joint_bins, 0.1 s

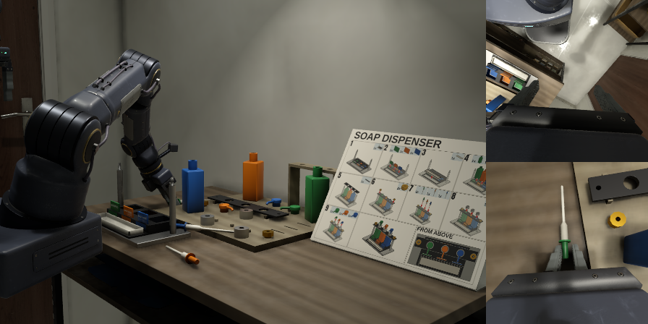R joints -13 74 3 64 -71 45 -87, 679 -87 796, 44 -27 -86, -51 -86 0, 20. L joints -25 -8 -8 110 -20 85 20, 311 231 1123, 0 0 -100, 0 100 0, 110. Torso joints 519. Base. Camera -790 -903 1192, 92 37 -16, 37 -93 0

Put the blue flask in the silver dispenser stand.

128 126 129 129 129 129 127 47 128 128 128 128 128 128 128 255 128 128 128 128
